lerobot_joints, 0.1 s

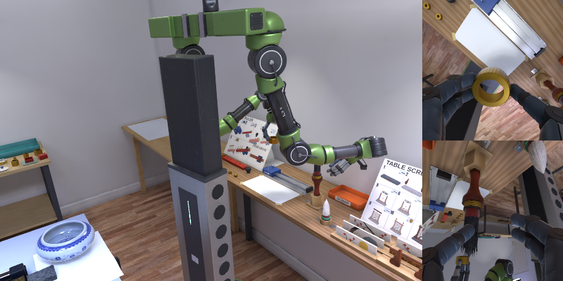R joints 35 10 80 -118 103 -38, 435 -295 1032, -33 68 -65, -88 -48 -5, 51, tips 0 -34 145, 12 33 146, -12 34 146. L joints -24 0 122 21 -93 148, 426 28 1115, -4 7 -100, 45 -89 -8, 43, tips 0 30 145, 12 -31 146, -12 -30 146. Torso joints 827. Base. Camera -896 -1037 1735, 61 72 -34, 74 -66 -9
{"right_j1.pos": 35.4, "right_j2.pos": 10.4, "right_j3.pos": 80.3, "right_j4.pos": -118.3, "right_j5.pos": 103.5, "right_j6.pos": -37.6, "right_grip.pos": 40, "right_thumb_x.pos": 0.0, "right_thumb_y.pos": -34.3, "right_thumb_z.pos": 145.0, "right_index_x.pos": 11.5, "right_index_y.pos": 33.2, "right_index_z.pos": 146.2, "right_middle_x.pos": -11.5, "right_middle_y.pos": 33.6, "right_middle_z.pos": 146.2, "left_j1.pos": -24.3, "left_j2.pos": 0.5, "left_j3.pos": 121.6, "left_j4.pos": 21.4, "left_j5.pos": -92.9, "left_j6.pos": 147.7, "left_grip.pos": 34, "left_thumb_x.pos": 0.0, "left_thumb_y.pos": 29.7, "left_thumb_z.pos": 144.8, "left_index_x.pos": 11.5, "left_index_y.pos": -30.6, "left_index_z.pos": 146.2, "left_middle_x.pos": -11.5, "left_middle_y.pos": -30.4, "left_middle_z.pos": 146.4, "t1.pos": 827.3, "forward.pos": 0.0, "left.pos": 0.0, "turn_left.pos": 0.0}

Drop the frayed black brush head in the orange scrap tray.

{"right_j1.pos": 34.3, "right_j2.pos": 13.8, "right_j3.pos": 71.0, "right_j4.pos": -113.5, "right_j5.pos": 99.9, "right_j6.pos": -31.1, "right_grip.pos": 38, "right_thumb_x.pos": 0.0, "right_thumb_y.pos": -32.3, "right_thumb_z.pos": 145.0, "right_index_x.pos": 11.5, "right_index_y.pos": 31.2, "right_index_z.pos": 146.2, "right_middle_x.pos": -11.5, "right_middle_y.pos": 31.6, "right_middle_z.pos": 146.2, "left_j1.pos": -24.3, "left_j2.pos": 0.5, "left_j3.pos": 121.6, "left_j4.pos": 21.4, "left_j5.pos": -93.0, "left_j6.pos": 147.7, "left_grip.pos": 23, "left_thumb_x.pos": 0.0, "left_thumb_y.pos": 9.6, "left_thumb_z.pos": 138.9, "left_index_x.pos": 11.5, "left_index_y.pos": -13.5, "left_index_z.pos": 142.2, "left_middle_x.pos": -11.5, "left_middle_y.pos": -12.5, "left_middle_z.pos": 141.4, "t1.pos": 827.4, "forward.pos": -0.1, "left.pos": 0.1, "turn_left.pos": 0.0}
